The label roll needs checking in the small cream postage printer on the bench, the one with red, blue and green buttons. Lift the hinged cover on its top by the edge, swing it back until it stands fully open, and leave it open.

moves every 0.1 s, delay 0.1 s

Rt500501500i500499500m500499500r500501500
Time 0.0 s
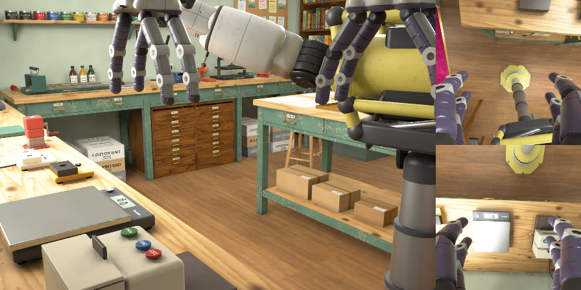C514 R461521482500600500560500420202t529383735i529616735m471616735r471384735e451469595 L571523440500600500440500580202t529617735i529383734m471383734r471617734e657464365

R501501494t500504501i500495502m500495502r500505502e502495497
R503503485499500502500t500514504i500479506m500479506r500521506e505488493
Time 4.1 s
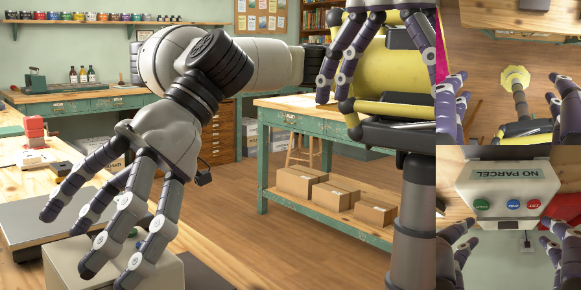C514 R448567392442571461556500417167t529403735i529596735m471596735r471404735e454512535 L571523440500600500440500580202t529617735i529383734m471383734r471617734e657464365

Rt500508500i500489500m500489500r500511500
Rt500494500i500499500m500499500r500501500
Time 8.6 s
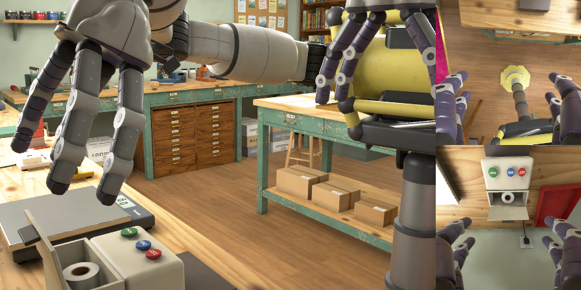C514 R445534390465591476556499417188t530393735i529606734m471607735r471393735e464493522 L571523440500600500440500580202t529617735i529383734m471383734r471617734e657464364

R525494518503500497500
R519497513503500497500
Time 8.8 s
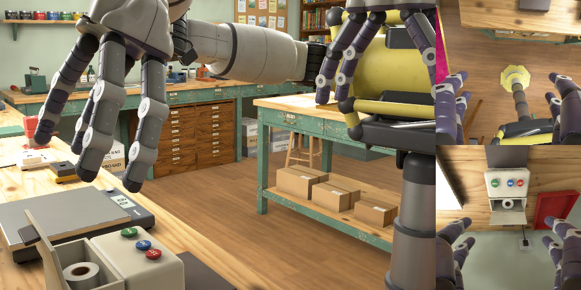C514 R451532394466591477556500417188t530393735i529607734m471607735r471393735e463493524 L571523440500600500440500580202t529617735i529383734m471383734r471617734e658464364

R512499508503500497500
R506500504
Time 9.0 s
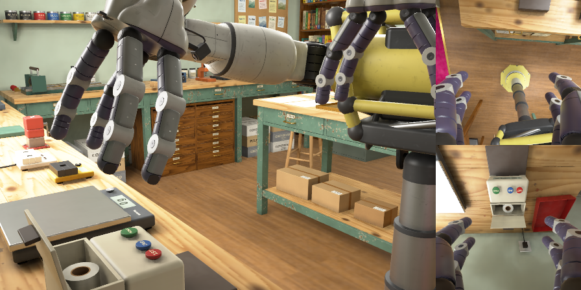C514 R456531397467592477556500417188t530393735i529607734m471607735r471393735e462492526 L571523440500600500440500580202t529617735i529383734m471383734r471617734e657464364

hold
hold
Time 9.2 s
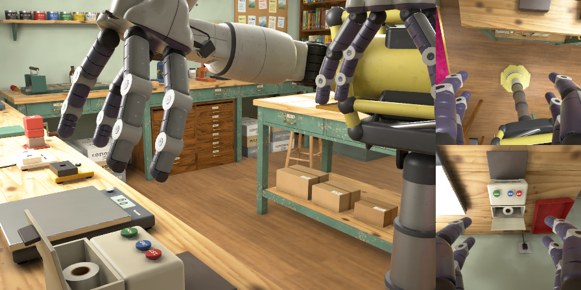C514 R457531398468592478556500417188t530393735i529607734m471607735r471393735e462492526 L571523440500600500440500580202t529617735i529383734m471383734r471617734e657464365

hold
hold
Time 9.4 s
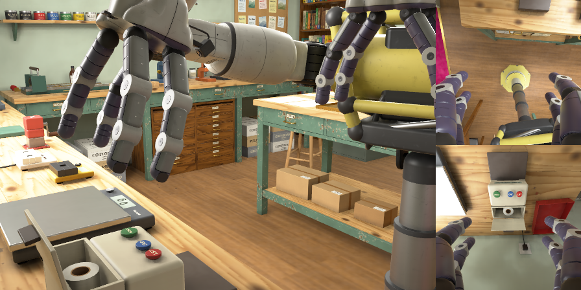C514 R457531398469593479556500417188t530393735i529607734m471607735r471393735e462492525 L571523440500600500440500580202t529617735i529383734m471383734r471617734e657464365

hold
hold
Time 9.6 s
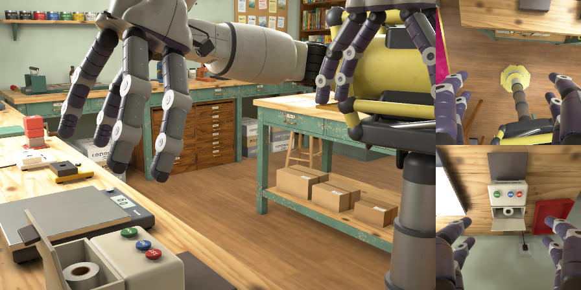C514 R457531398469593479556500417188t530393735i529607734m471607735r471393735e462492525 L571523440500600500440500580202t529617735i529383734m471383734r471617734e657464365

hold
hold
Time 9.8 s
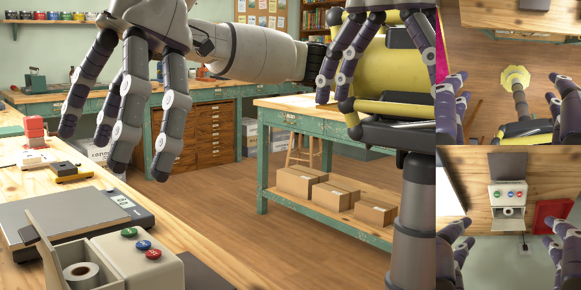C514 R457531398469593479556500417188t530393735i529607734m471607735r471393735e462492525 L571523440500600500440500580202t529617735i529383734m471383734r471617734e657464365

hold
hold
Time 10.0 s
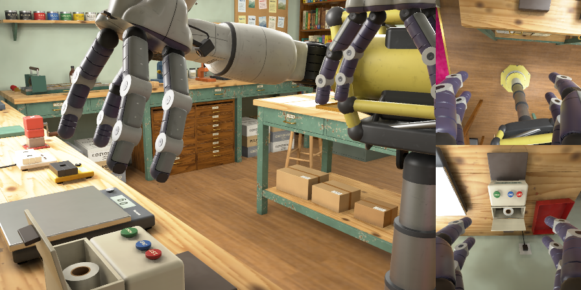C514 R457531398469593479556500417188t530393735i529607734m471607735r471393735e462492525 L571523440500600500440500580202t529617735i529383734m471383734r471617734e657464365

hold
hold
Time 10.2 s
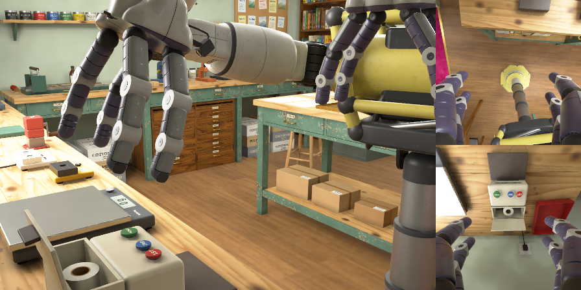C514 R457531398469593479556500417188t530393735i529607734m471607735r471393735e462492525 L571523440500600500440500580202t529617735i529383734m471383734r471617734e657464365

done
